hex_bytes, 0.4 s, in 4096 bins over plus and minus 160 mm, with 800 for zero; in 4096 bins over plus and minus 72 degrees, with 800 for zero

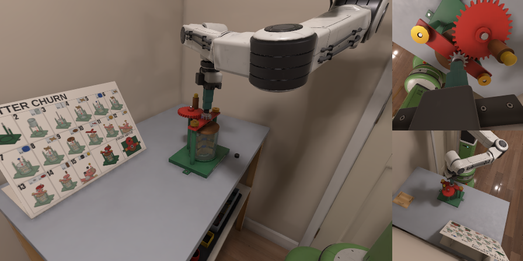R 54 245 670, 0 100 0, -32 0 95, 0. Base. Camera 472, 3 46 89, 100 -6 0

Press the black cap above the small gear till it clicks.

6877B06B37FB7FF8B49DF800800800
